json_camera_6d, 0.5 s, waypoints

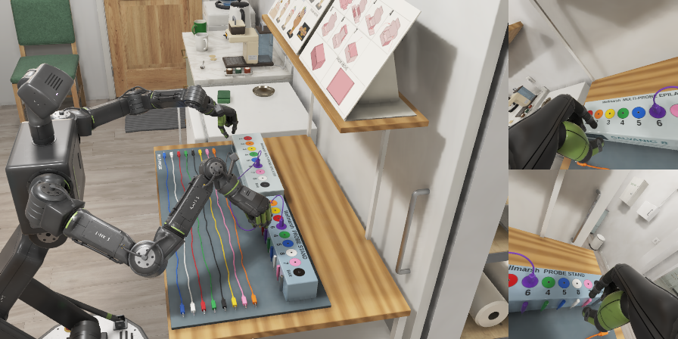R 18 158 1552, 15 81 56, 93 8 -36, 8, tips 15 30 124, 15 63 126, 7 44 74, -10 40 66, -21 39 59. L -91 -138 2010, 15 81 57, -72 48 -50, 8, tips 15 -30 124, 15 -63 125, 6 -43 74, -10 -40 66, -21 -39 60. Base. Camera 1148, 2 -84 -54
{"right": {"position": [0.018, 0.158, 1.552], "rotation": [0.340, -0.575, 0.744, 0.928, 0.077, -0.364], "gripper": 0.008, "thumb": [0.015, 0.030, 0.124], "index": [0.015, 0.063, 0.126], "middle": [0.007, 0.044, 0.074], "ring": [-0.010, 0.040, 0.066], "little": [-0.021, 0.039, 0.059]}, "left": {"position": [-0.091, -0.138, 2.010], "rotation": [0.679, 0.336, -0.653, -0.719, 0.482, -0.500], "gripper": 0.008, "thumb": [0.015, -0.030, 0.124], "index": [0.015, -0.063, 0.125], "middle": [0.006, -0.043, 0.074], "ring": [-0.010, -0.040, 0.066], "little": [-0.021, -0.039, 0.060]}, "base": [0.000, 0.000, 0.000]}

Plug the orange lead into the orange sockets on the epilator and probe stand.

{"right": {"position": [-0.004, 0.259, 1.476], "rotation": [0.051, -0.162, 0.985, 0.995, -0.076, -0.064], "gripper": 0.008, "thumb": [0.015, 0.030, 0.124], "index": [0.015, 0.063, 0.126], "middle": [0.007, 0.044, 0.074], "ring": [-0.010, 0.040, 0.066], "little": [-0.021, 0.039, 0.059]}, "left": {"position": [-0.156, -0.158, 2.122], "rotation": [0.400, 0.783, -0.477, -0.913, 0.294, -0.283], "gripper": 0.008, "thumb": [0.015, -0.031, 0.124], "index": [0.015, -0.063, 0.125], "middle": [0.006, -0.043, 0.074], "ring": [-0.010, -0.040, 0.066], "little": [-0.021, -0.039, 0.059]}, "base": [0.000, 0.000, 0.000]}
